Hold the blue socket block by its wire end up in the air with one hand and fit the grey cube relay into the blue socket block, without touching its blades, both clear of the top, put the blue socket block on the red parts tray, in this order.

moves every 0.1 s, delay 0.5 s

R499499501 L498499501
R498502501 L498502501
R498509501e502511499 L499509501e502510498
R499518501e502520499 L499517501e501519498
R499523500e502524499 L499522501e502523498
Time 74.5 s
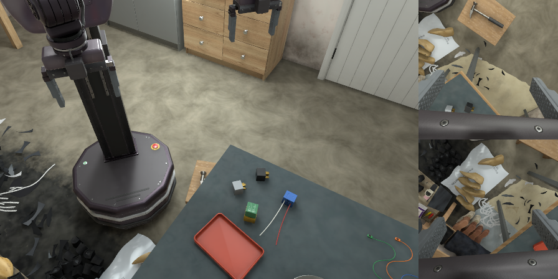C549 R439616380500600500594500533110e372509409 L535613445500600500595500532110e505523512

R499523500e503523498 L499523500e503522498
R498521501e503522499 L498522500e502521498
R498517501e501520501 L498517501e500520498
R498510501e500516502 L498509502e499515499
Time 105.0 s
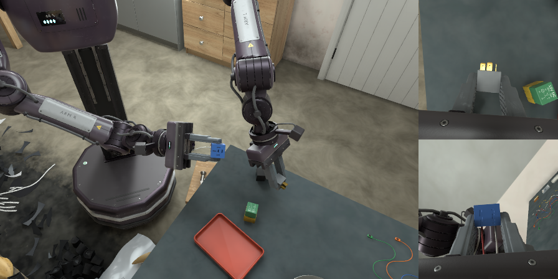C549 R512633358589472464495573431030e381623393 L552664359533587464436493423027e522580454

L486472492496470517500
L483473492496470516500
L481475493497469516500e485489479
L479476494498469516500e483484479
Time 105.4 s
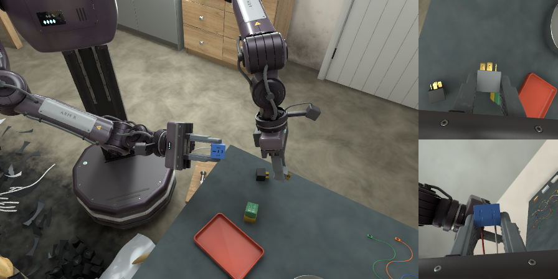C549 R512633358589472464495573431030e381623393 L549649355524591467484470406027e520575450

L476477493499469516500e481483480
L474479494499469516500e481482480
L472480494500469515500e480484482
L470481494501468515500e479487482
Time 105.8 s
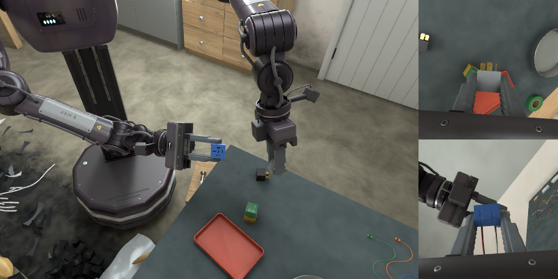C549 R512633358589472464495573431030e381623393 L544639351516594469529466410027e517574445

L468483494502468515500e478488482
L466484495503468514500e478488483
L467487497503471512500e482490487
L470492500503476511500e488492493
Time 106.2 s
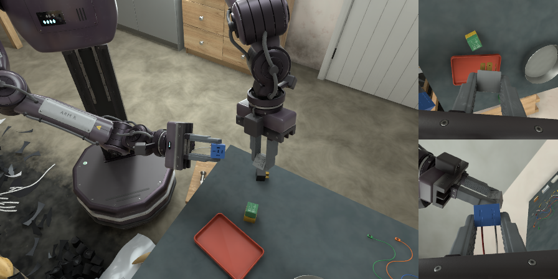C549 R512633358589472464495573431030e381623393 L534629347506596473574477436027e511566439

L478499505502482508500e498496500
L487505511501490504500e508498508
L494508512500496502500e510500510
L496507510e506500506
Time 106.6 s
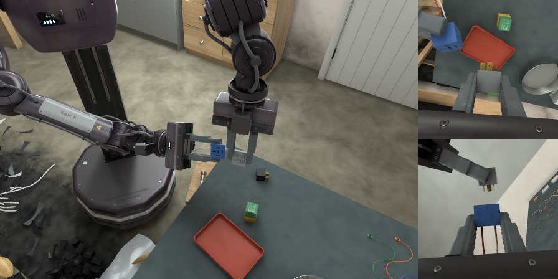C549 R512633358589472464495573431030e381623393 L519622343496597477599500483027e502558432

L497504506e501500501
hold
L498499502
hold
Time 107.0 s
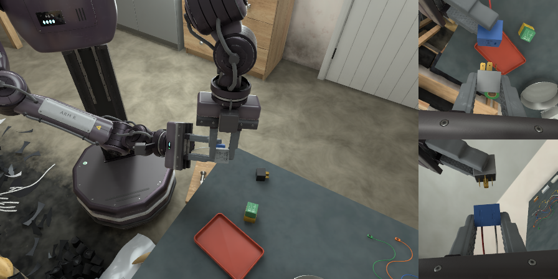C549 R512633358589472464495573431030e381623393 L513623346493597478600507501027e503556435

hold
hold
hold
L498500502
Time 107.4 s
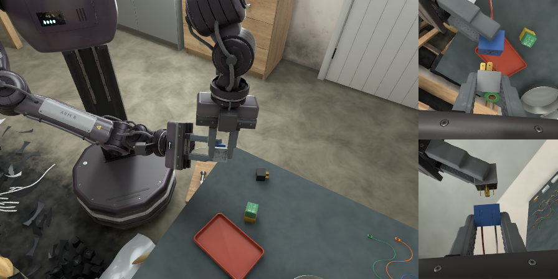C549 R512633358589472464495573431030e381623393 L512625347492597477600508501027e506555438

hold
hold
hold
L499501504
L498503507
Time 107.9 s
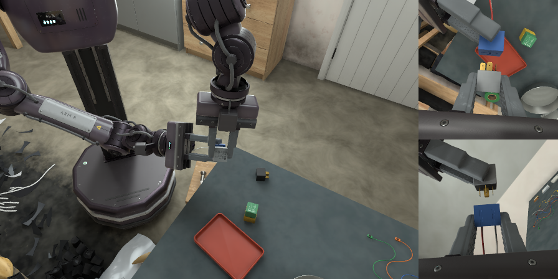C549 R512633358589472464495573431030e381623393 L512624348492597477600508501027e506555438

L498503507501499500500
L498502506
L498502504
L498502503
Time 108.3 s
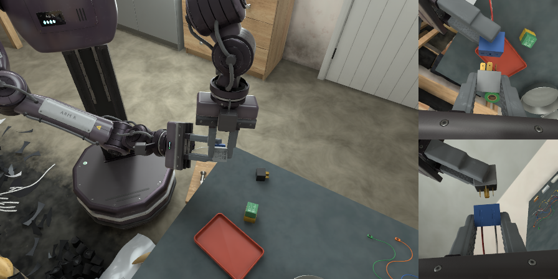C549 R512633358589472464495573431030e381623393 L512625348492597477600508501027e507555439

L498502504
L498501504
hold
L498500503
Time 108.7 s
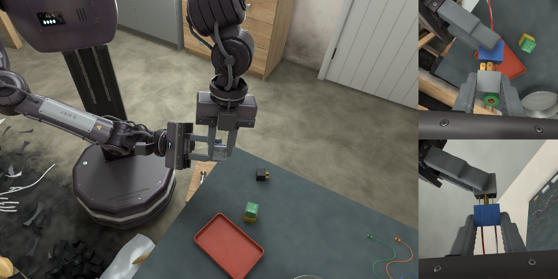C549 R512633358589472464495573431030e381623393 L512626350493597478600508502027e508556440

hold
hold
L498502504
L498503506
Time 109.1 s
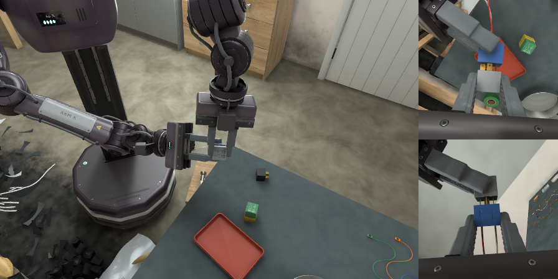C549 R512633358589473465495573431030e381623393 L512627351493597478600508502027e509556441

L498504507
L498505507
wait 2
L498503505
hold
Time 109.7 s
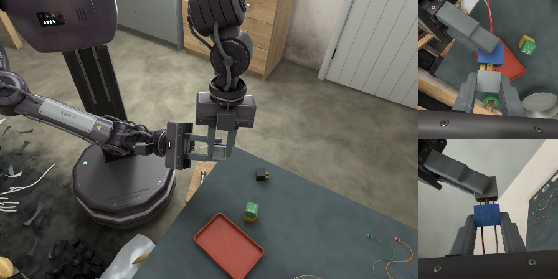C549 R512634359590473465495573431030e381623393 L512628351493597477600508502027e510557443

L498503505501500500500
R499495496500501499500 L498505507500501499500
L498506509
R498494496 L498508510506499502500
L498509510510496504500
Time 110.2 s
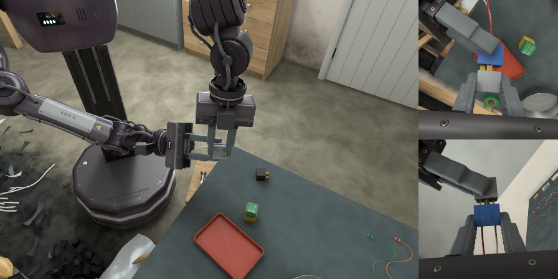C549 R512634359590473465495573431030e381623393 L512628352493597477600508502027e511557443

L497508508502500500500
L496506508494505495500
L498506510501501499500
L500507509511495505500
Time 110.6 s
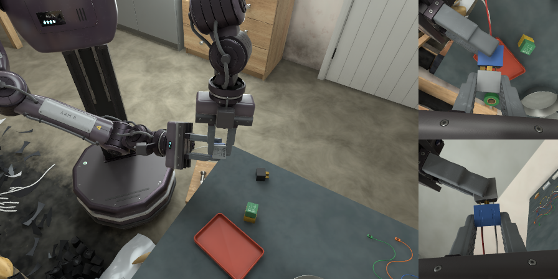C549 R513634360590473466496573432030e381623393 L512629353493597477600508502027e511557444

L498507506505499501500
L496506506496504496500
L498505509501501499500
L500506509510496504500
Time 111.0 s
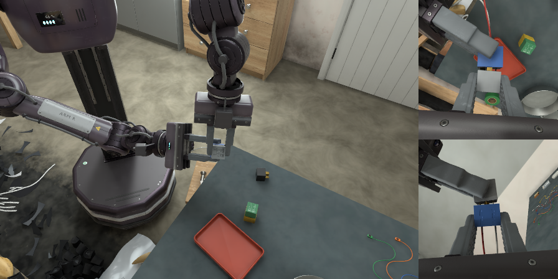C549 R512635360590473466496573431030e381623393 L512629353495596473600506500027e514558447

L498507507505499501500
L496506506496504496500
L498505508501501499500
L500506509510496505500
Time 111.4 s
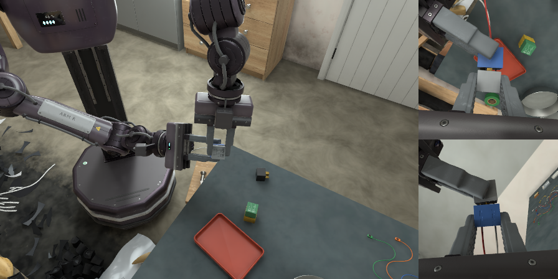C549 R512635360590473466496573431030e381623393 L512630353494596473600506500027e514558447

L498507507505499501500e494499491
L496506506496503496500
L498505508502500499500
R499491495 L500506509510496505500
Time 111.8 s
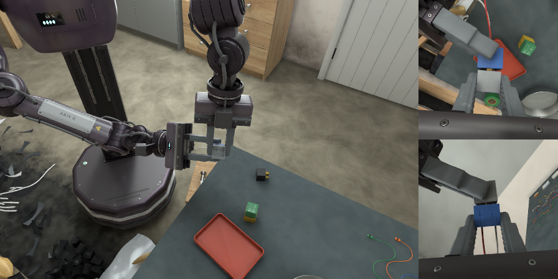C549 R512635360590473466496573431030e381623393 L512630353494596473600506500027e514559447

L498507506504499501500
L496506506496504495500
L498505508502501499500
L499506508510496505500
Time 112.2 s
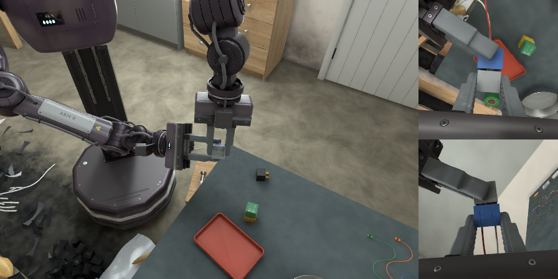C549 R512635360590473466496573431030e381623393 L512630354494596474600506500027e514558447

L498506506504499501500
L496505506495504496500
L498505508501501500500
L500506509510496505500
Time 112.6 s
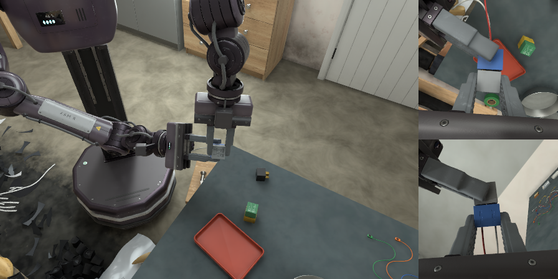C549 R512635360590473466496573431030e381623393 L512630354495596474600506500027e514558447

L498506506505499501500
R497493491 L496506505496504495500
L498505508501501499500
L500505509510496505500
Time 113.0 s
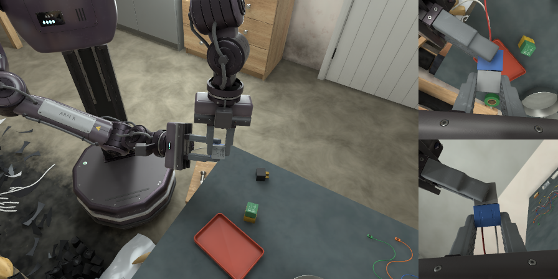C549 R512635360590473466496573431030e381623393 L512630354494596473600506500027e514559447

L498506506504499501500e494499492
L496506505495504496500
L498505508501500499500
L500505508510496504500
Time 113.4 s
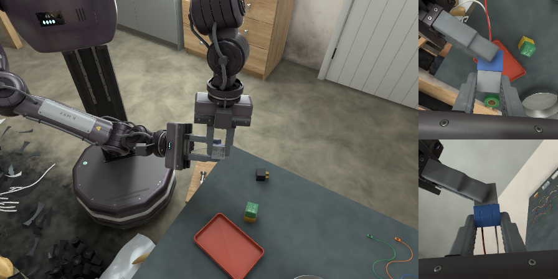C549 R513635360590473466496573431030e381623393 L512630354494597475600507501027e514559446

L498506506504500501500
L496505505496504496500
L498505508501500499500
L499505508509496504500
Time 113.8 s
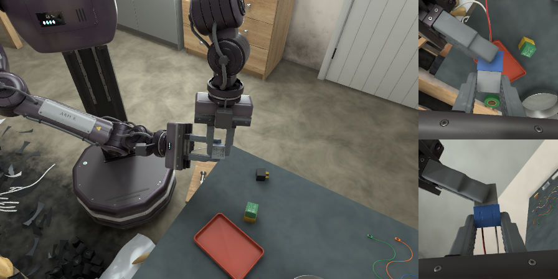C549 R512635360590473466496572431030e381624393 L512630354494596474600506500027e514558447

L498506506504499501500
L496505505496504496500
L498505507501501499500
L500505507509496505500
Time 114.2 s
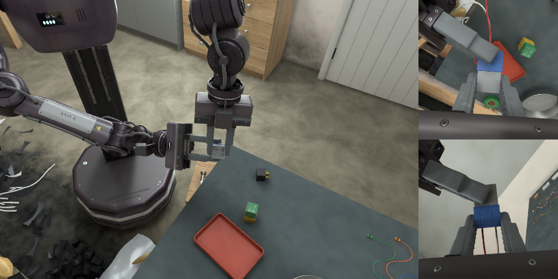C549 R513634360590473466496572431030e381623393 L512630354494597475600507501027e513558447

L498505506504499501500
L496505506495504496500
L498505508501501499500
L500505507509496505500
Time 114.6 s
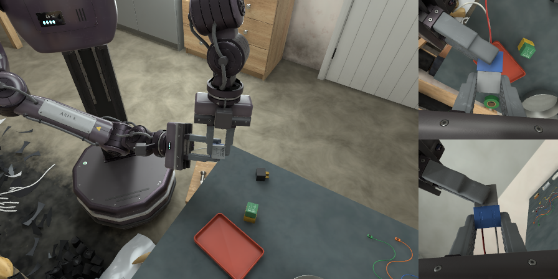C549 R513634360590473466495572431030e381624393 L512630355494597476600506501027e513559446

L498505505503499501500
L496505505495504496500e509501513
L498505508501501499500
L499505508509496504500
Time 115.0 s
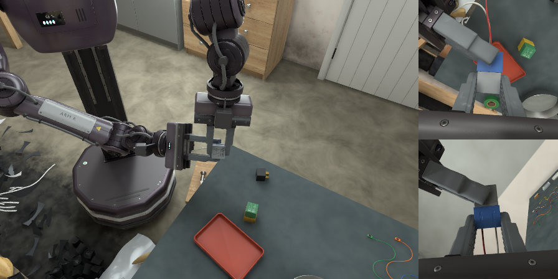C549 R512635360590473466496572431030e381624393 L511631355494597474600506500027e514559447

L498505505504499501500
L496505505496504496500
L498505507501501500500
L500505508509496505500
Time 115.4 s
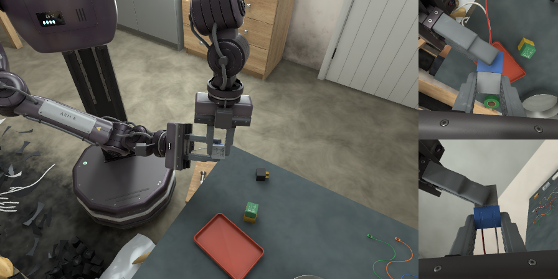C549 R512635359590473466496572431030e381624393 L511631355494596474600506500027e514559447

L498505506504499501500
L496505505495504496500
L498505507501501499500
L500505507510496505500
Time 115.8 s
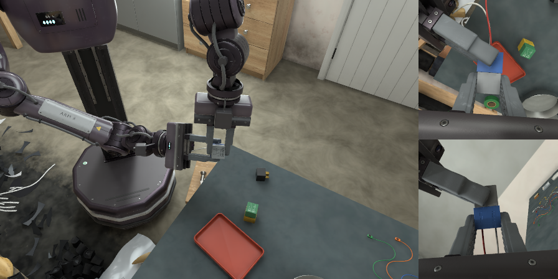C549 R513634360590473466495572431030e381623393 L512631355494597476600507501027e514559447

L498505505507497503500
L496504504500501498500
L498500503499502498500
L499497500
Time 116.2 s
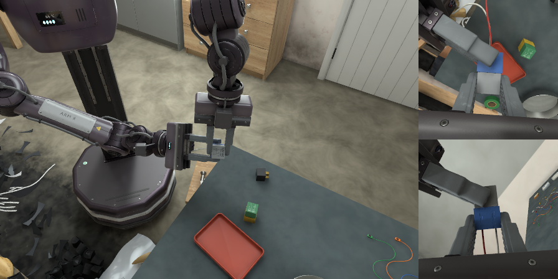C549 R513634360590473466495572431030e381623393 L512631355494597476600507501027e514559447

L499494495
L499493492500500500500
L499494494
hold
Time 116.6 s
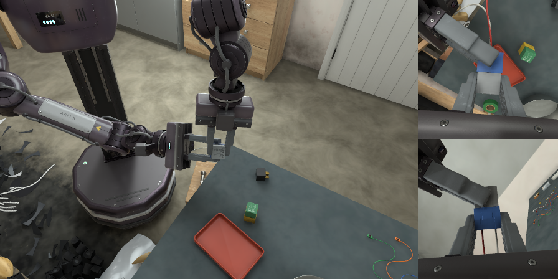C549 R512634359590473465495572431030e381623393 L512631354493597478600508502027e513559445

hold
L499498502
R498500505500500500523 L498500504
L498501503
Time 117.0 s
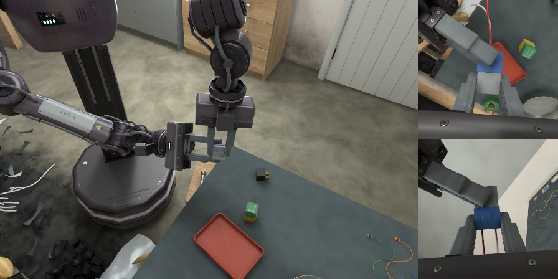C549 R512633357589473464495573432030e381623393 L512629352492598479600508501027e510558442

hold
hold
hold
hold
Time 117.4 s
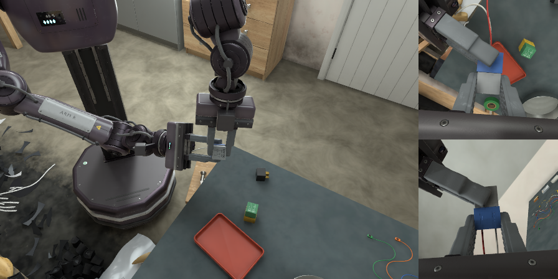C549 R513633357589473464495573432030e381623393 L512629353492597479600508502027e510558442

R498500501
R496502504
R492504507
R487508512
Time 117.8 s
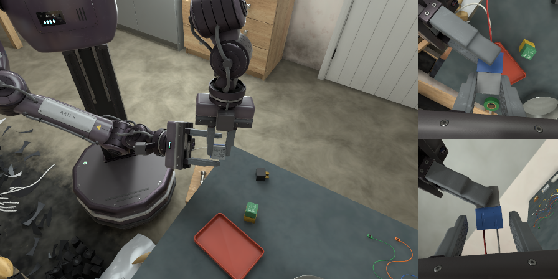C549 R512633358589473464495573432053e381623393 L512630353492597478600508502027e511559443

R483512516 L499498501500501499500
R482513518 L499499499499505497500
R483513518 L499501497499511495500e493496493
R486510514 L500503494498520491500
R491506508 L500504490497527487500
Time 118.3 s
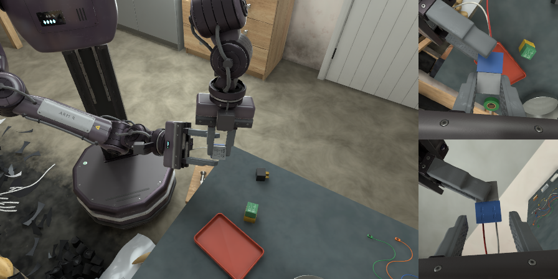C549 R510635360589473464495573432053e380624393 L512630353492597478600508502027e511559443

R495502504 L500507488497532485500
L501509487498534484500
R499499501 L501511487499534483500
L500512488500534483500e492508486
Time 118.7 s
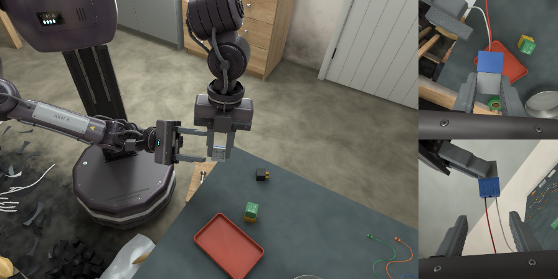C549 R503641367589473464495573432053e374628392 L512630352495597478599502489027e510558442

L500514488501534483500e493512486
L501517487502534483500e492514485
L501519487503534482500e489511484
L500520488504534481500e489512484
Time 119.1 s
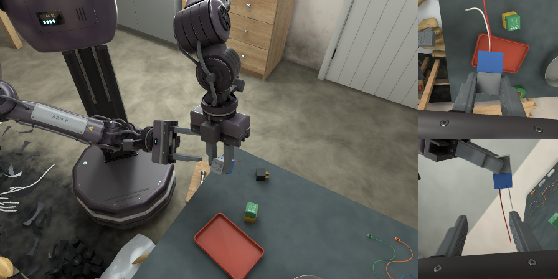C549 R502642368589473464495573432053e372629392 L513634346506597475580480444027e507556439

L500522488505533481500e488514484
L500525487506533481500e488520483
L501526487507533481500e488523483
L501528488508531481500e485524482
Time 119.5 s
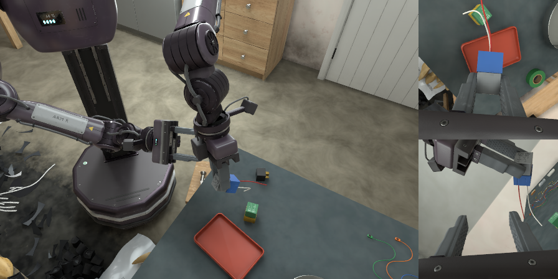C549 R502642368589473464495573432053e372629393 L514643339518594472527467410027e503560432

L500530489508528482500e485527484
L499530490507525485500e488530487
L500529494505517490500e491531490
L500527499503509494500e492527492
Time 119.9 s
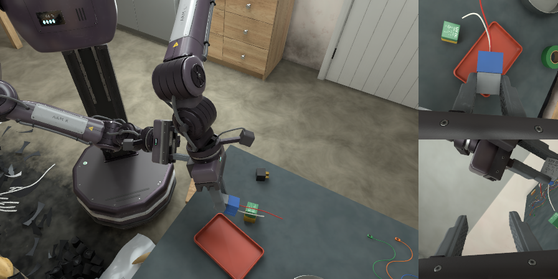C549 R502642368589473464495573432053e372629393 L515652334528591469478475406027e500565427

L499520501
L498511501
L499504501
hold
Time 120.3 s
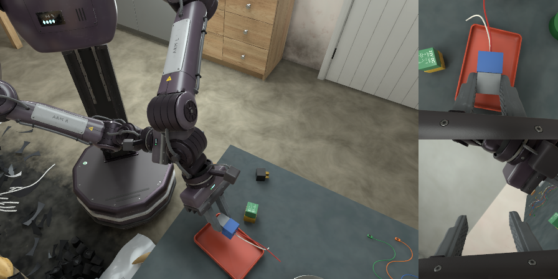C549 R502642368589473464495573432053e372629393 L515666328537587467438496421027e495576421

hold
L498501502
L498504502501501500500
L498508502
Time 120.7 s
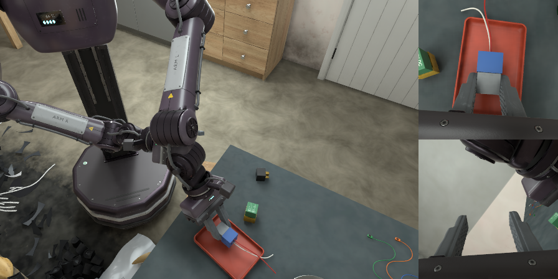C549 R502642368589473464495573432053e372629392 L516674328538586467435500424027e493584420

L498509502501500501500
L498508502
L498505502
hold
hold
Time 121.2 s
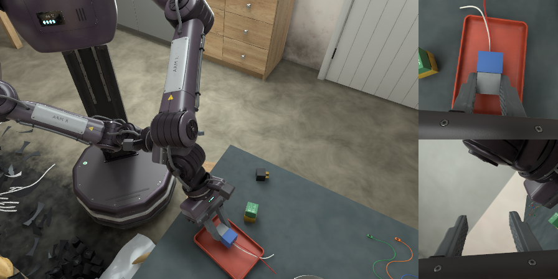C549 R502642368589473464495573432053e372629392 L515676328538586467434500425027e493584420

hold
hold
hold
L499498501
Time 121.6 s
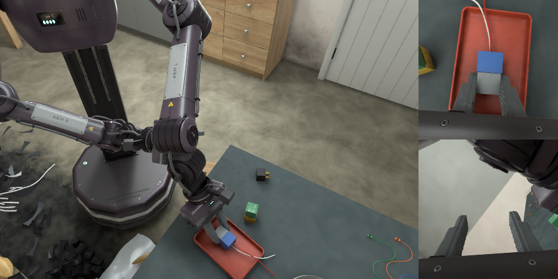C549 R502642368589473464495573432053e372629392 L515680328537587468434500425027e492587419

hold
hold
L499498501500500500519
hold
L498499502
L498499502
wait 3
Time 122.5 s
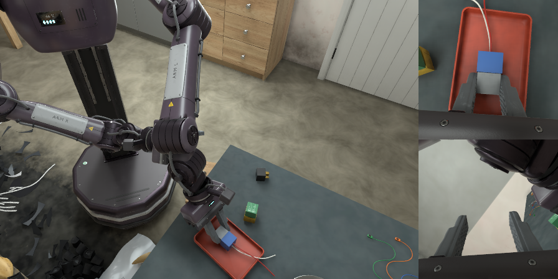C549 R502642368589473464495573432053e372629392 L515680328537587468434500425027e492587419

L499495502
L498491502
L498484503
L496478504
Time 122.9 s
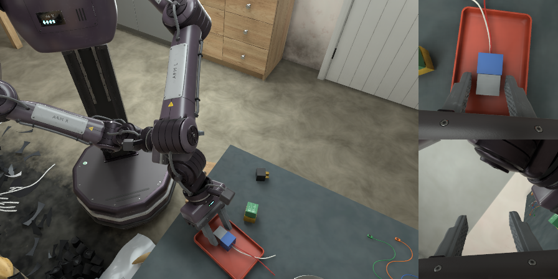C549 R502642368589473464495573432053e372629392 L515680328537587468434500425046e492587419

L495470504
L495465505
L494464505
L494467506
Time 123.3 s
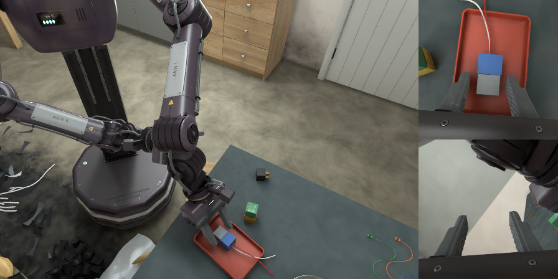C549 R502642368589473464495573432053e372629392 L515677328537587468434500425046e493584420

L495475505
L497483503
L498491502
hold
